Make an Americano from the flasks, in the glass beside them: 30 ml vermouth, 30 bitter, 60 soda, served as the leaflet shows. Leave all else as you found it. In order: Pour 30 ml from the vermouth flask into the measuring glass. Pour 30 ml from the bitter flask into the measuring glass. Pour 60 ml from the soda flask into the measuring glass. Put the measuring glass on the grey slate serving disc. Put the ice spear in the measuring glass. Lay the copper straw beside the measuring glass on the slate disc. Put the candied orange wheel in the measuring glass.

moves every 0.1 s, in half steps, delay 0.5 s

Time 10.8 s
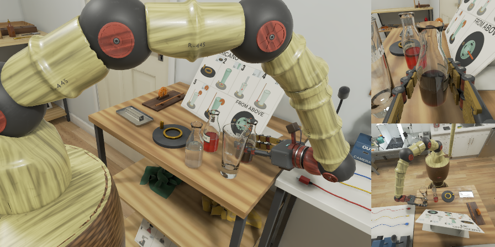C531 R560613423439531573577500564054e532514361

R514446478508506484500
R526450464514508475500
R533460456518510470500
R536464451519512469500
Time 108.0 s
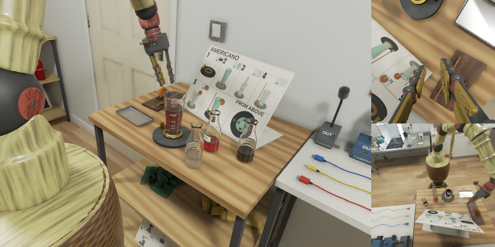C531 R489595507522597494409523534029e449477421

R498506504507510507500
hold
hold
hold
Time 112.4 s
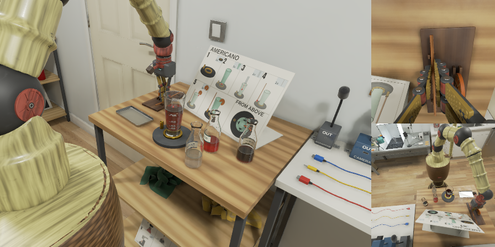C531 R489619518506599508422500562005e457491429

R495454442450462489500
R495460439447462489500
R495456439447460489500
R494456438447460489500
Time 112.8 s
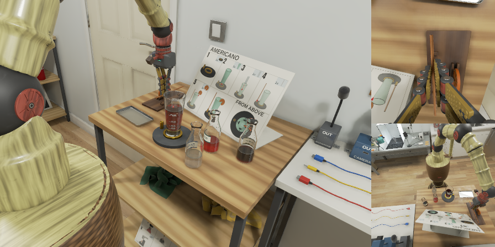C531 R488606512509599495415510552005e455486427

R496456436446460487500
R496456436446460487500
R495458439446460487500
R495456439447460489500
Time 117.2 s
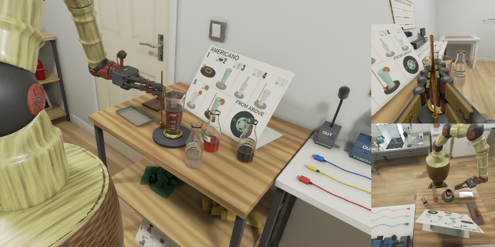C531 R485586462588509453453501412005e426493434

hold
hold
hold
R500500497
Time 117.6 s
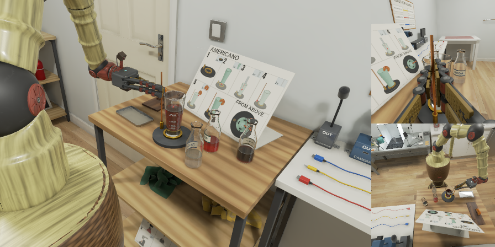C531 R485587462588509453453501412005e426494435

R500506497
R500516497
R500522497
R500520497
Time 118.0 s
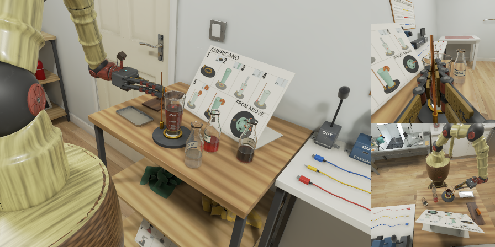C531 R485586462588509453453501412005e426494435

R500512497
R499506496
R499502496
hold
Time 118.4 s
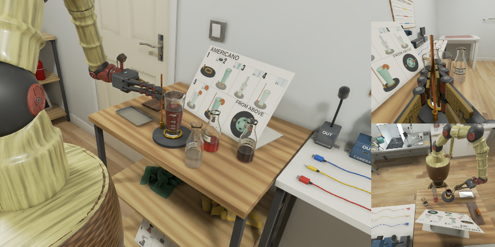C531 R485590462588509453453501412005e426496436

hold
R500498497500502500521
hold
hold
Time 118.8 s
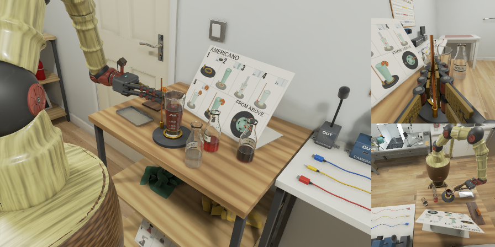C531 R485592462588509453453501412005e426498437

hold
hold
hold
hold
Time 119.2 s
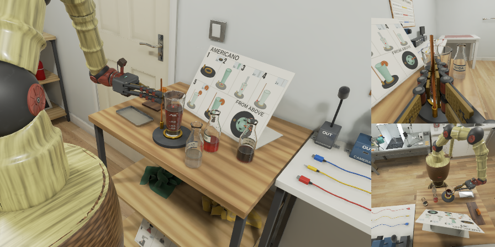C531 R485593462588509452452501412006e426499437

hold
hold
hold
hold
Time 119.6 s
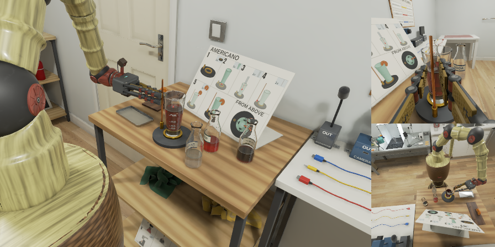C531 R485592462588509452452501412027e426498437

hold
hold
R491494501500500500497
R480494507
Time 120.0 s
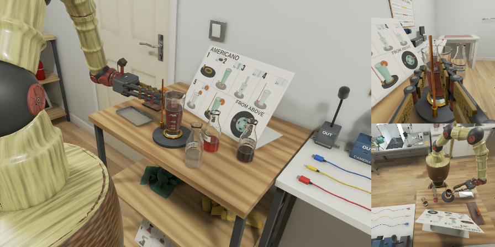C531 R485593462588509452452501412027e426498437

R464492519501498502500
R455490530499494506497
R468492551497480520500
R488498565493466535500
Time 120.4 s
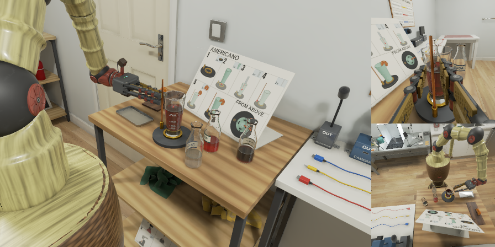C531 R485592462588509452452501412027e426498437

R501500573492456543500
R506502572491452546500
R507502574491452546500
R505504575491452546500
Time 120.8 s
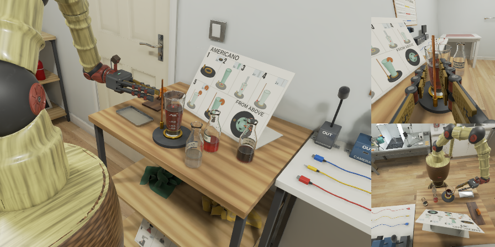C531 R477592472591517461461495408024e420497437

R505504575492452547500
R505504575492452547500
R506502572492454547500
R504504574491452549500
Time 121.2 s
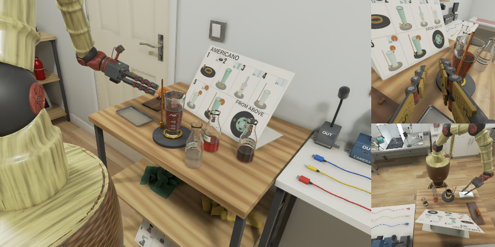C531 R478592486590540486493482402024e421483429

R502502575491452549500
R503500572492452547500
R504500566493456542500
R506498560495462538500
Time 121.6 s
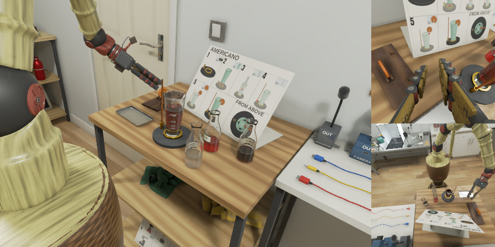C531 R478594504570571512536480409024e428472421

R502498548498468531500
R503496535499476523500
R500496517499486516500
R501496504
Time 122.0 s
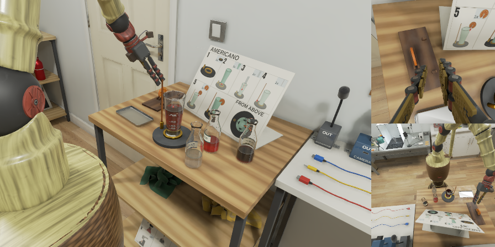C531 R479595517542588523565489425024e439468420

hold
hold
hold
hold
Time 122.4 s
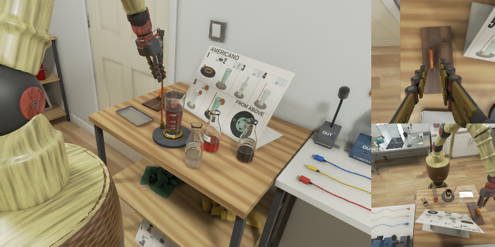C531 R479595526522594527579500438024e446469423

hold
R500498497
hold
hold
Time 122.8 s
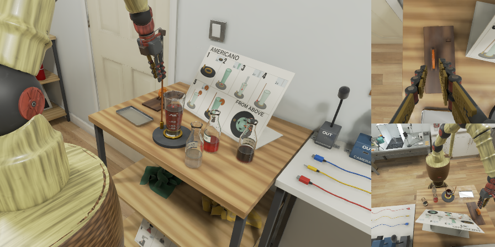C531 R479595526521594527579500438024e446469423

hold
R503504498
R506514501
R509530506
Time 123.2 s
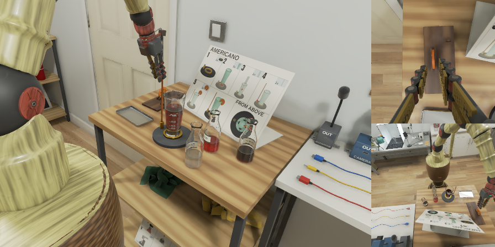C531 R479596526521594527579500438024e446470423

R513542511
R513544511
R511540509
R509532509
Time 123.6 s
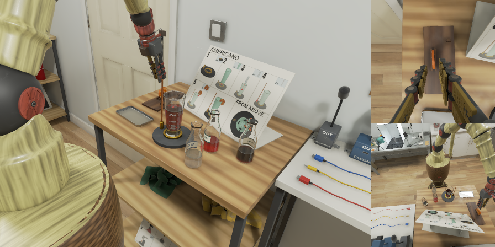C531 R480597526521594527579500438024e447471424

R506526505
R504518502
R503508500
R502500499
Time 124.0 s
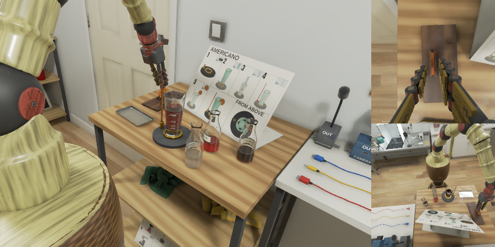C531 R483607529521594527578500438024e449477429

hold
hold
hold
hold
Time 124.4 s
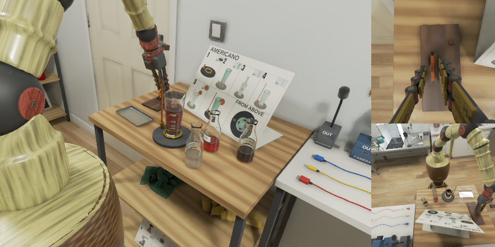C531 R484612530521594527579500438024e450481431

R499496498
hold
hold
hold
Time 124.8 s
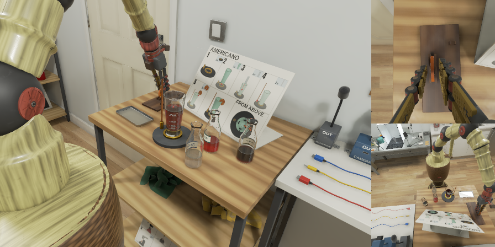C531 R484612530521594527579500438024e450481431

R499496496500500500476
hold
hold
hold
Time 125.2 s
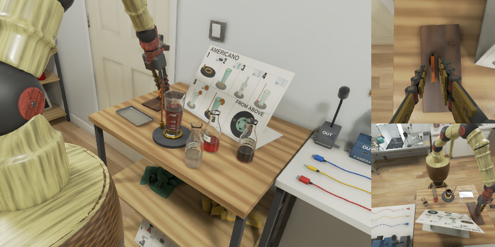C531 R484612531521594527579500438024e450481431

hold
hold
hold
hold
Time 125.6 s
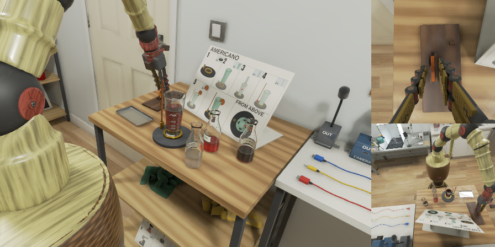C531 R483612530521594527579500438021e450481431

hold
hold
R500488497
R500478497
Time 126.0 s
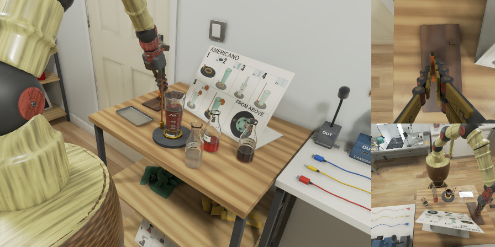C531 R483612530521594527579500438006e450481431

R500462497
R501448494500502500500
R506432481500512500500
R510426463501522502500
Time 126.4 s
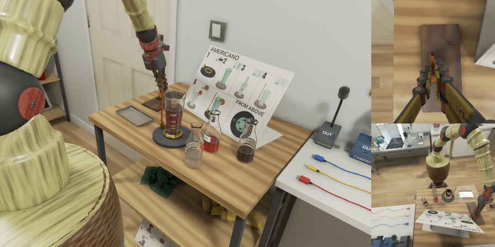C531 R483611530521594527579500438006e450481431

R515424439500534503500
R519428424498544504500
R522432415498548504500
R524438411497548502500
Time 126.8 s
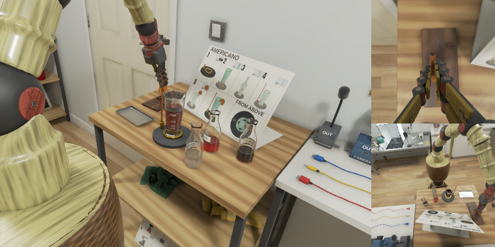C531 R484602529522594526576500435006e449475427

R525442408497546502500
R525444408498546504500
R525446405498546504500
R527448404498548504500
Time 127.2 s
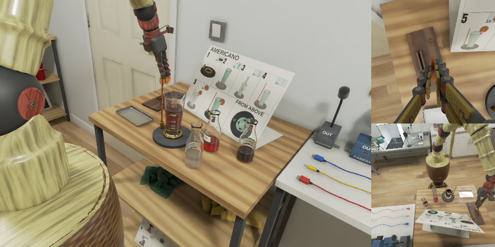C531 R487588515526594520555503417006e447463416

R525452402497548502500
R525454402497548502500
R524458401498548504500
R526460400498550504500
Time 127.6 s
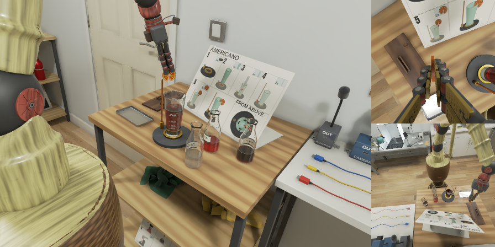C531 R493575494529595510521504402006e447454403

R526466397496552505500
R528470396496556505500
R526480397496558505500
R525488402498556504500
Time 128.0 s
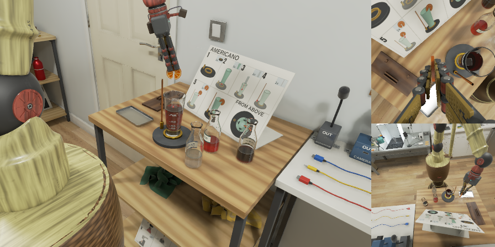C531 R498566474528596500486504401006e446447391

R517510428497542502500
R509528459498524501500
R503530483498510501500
R501518494500504500500
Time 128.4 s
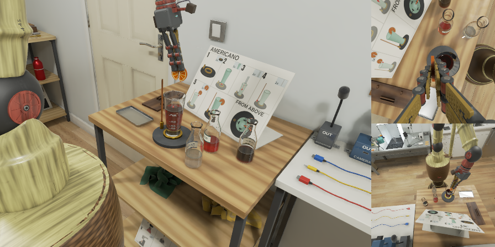C531 R503561455523597490453502412006e447442380

R499506496
hold
hold
hold
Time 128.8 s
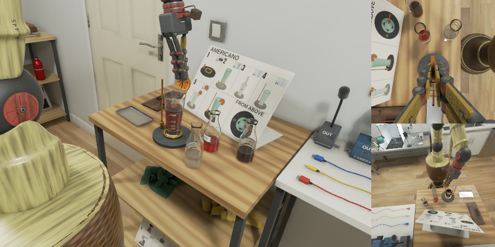C531 R505566445519597485436500423006e449443379

hold
R502498499
R502498499
R502498499
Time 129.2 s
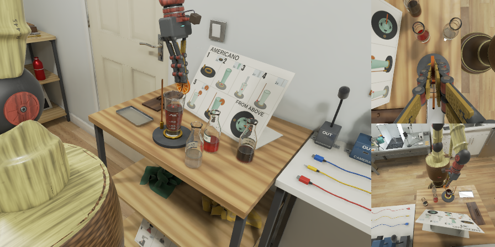C531 R505567445519597485436501424006e449443379

hold
hold
hold
R502500496
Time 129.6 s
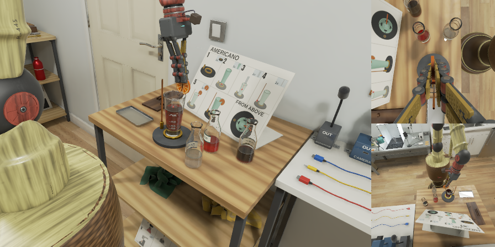C531 R506567445519597485436501424006e449443379

R504504495
R506510495
R506514495
R505520496
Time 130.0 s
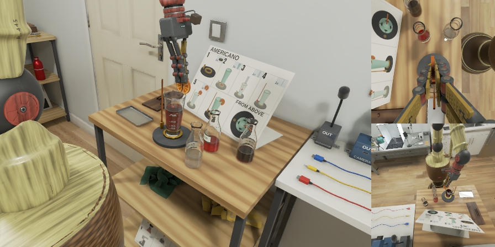C531 R506567445519597485436501424006e449443379

R500522497
R499524498
R497524500
R499522498
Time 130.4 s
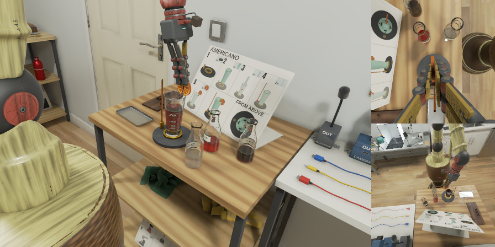C531 R507570445519597485436500424006e450444380

R499518498
R498512497
R498510497
hold
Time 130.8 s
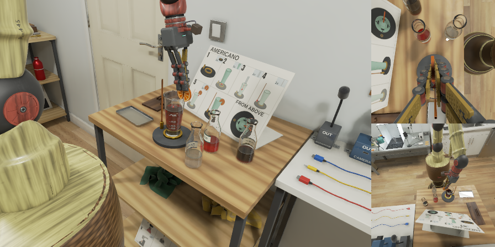C531 R507576446519597485435500424006e451445383

R500502497
hold
hold
hold
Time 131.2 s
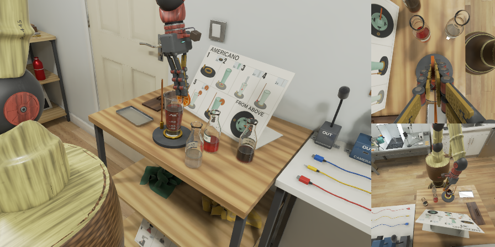C531 R506579446519597485436501424006e452447385

hold
hold
R499496496
hold
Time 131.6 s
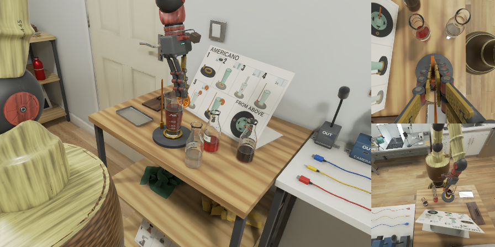C531 R506580446519597485436501424006e453447385

hold
hold
R499496496500500500522
hold
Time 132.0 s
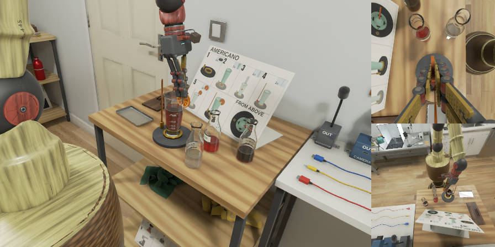C531 R506579446519597485436501424006e452447385

hold
R500498497
hold
hold
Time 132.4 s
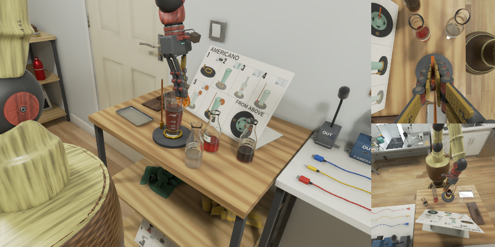C531 R506579446519597485436501424006e452447385

hold
hold
hold
hold
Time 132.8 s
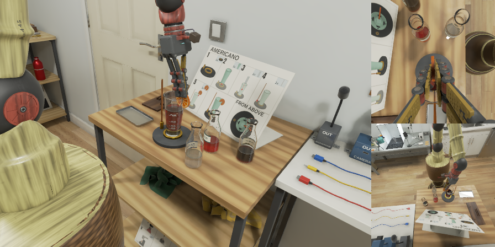C531 R506579446519597485436501424014e452447385

hold
hold
R499488498500500500536
R497478500
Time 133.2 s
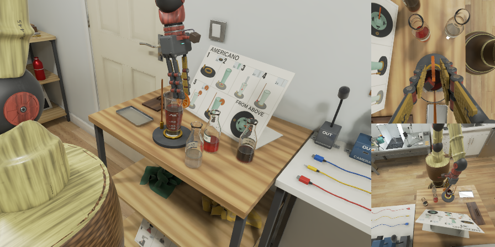C531 R506579446519597485436501424028e452447385

R494460502
R491444504
R490424507
R492414506
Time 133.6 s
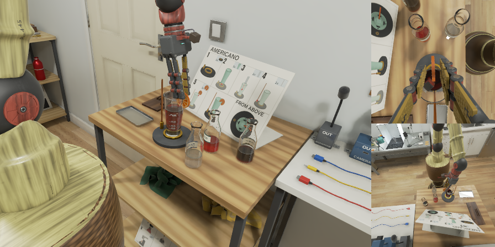C531 R506578446519597485436501424028e452447385

R494412505
R494420502
R496438501
R497460500
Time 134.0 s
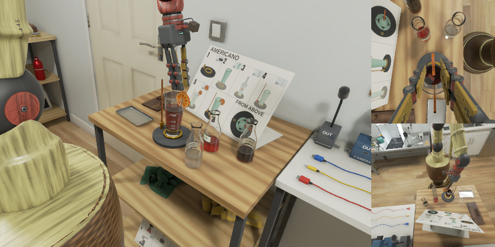C531 R504566447519597485436501423039e449443380

R499480498
R500492497
hold
hold
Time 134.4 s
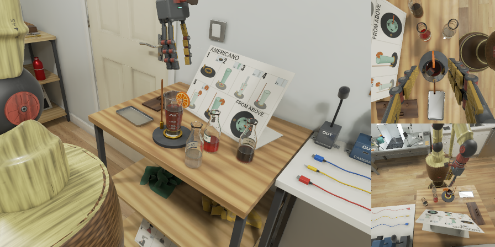C531 R503552448519597485436501424064e445440375

hold
hold
hold
hold
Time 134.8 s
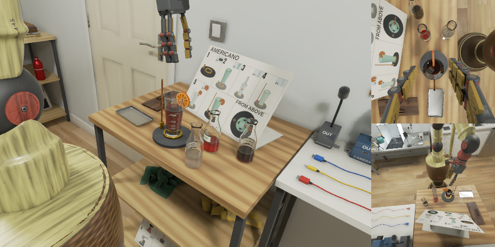C531 R502550448519597485436501424064e445440374

hold
hold
hold
hold
